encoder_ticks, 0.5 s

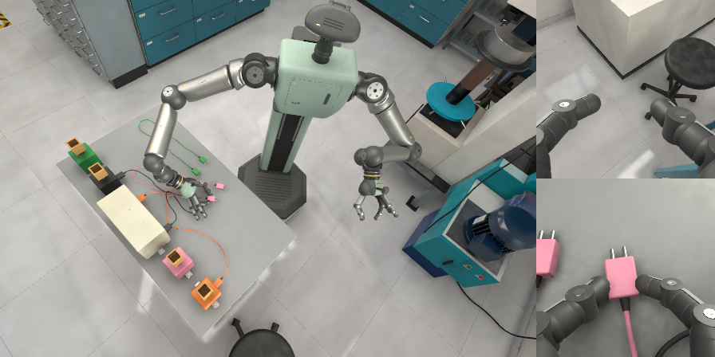R joints 23 68 -35 76 -73 33 90, 454 -380 16, 10 77 -63, 99 -10 4, 18, tips 0 -21 143, 23 94 136, 0 15 144, -23 100 131. L joints 36 51 -54 139 69 -97 94, 556 265 257, 81 12 -57, 15 -99 1, 39, tips 0 29 145, 23 -98 133, 0 -27 146, -23 -102 129. Torso joints 776. Base. Camera 951 -244 1220, -46 10 -88, -6 99 14
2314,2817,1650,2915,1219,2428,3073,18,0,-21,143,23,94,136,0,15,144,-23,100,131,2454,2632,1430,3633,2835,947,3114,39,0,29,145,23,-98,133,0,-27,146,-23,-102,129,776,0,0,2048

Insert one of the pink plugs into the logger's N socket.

2133,2904,1783,3058,1383,2451,3254,3,0,10,128,23,81,144,0,-26,118,-23,89,139,2451,2633,1429,3634,2836,951,3115,39,0,30,145,23,-102,129,0,-28,146,-23,-102,129,777,0,0,2048
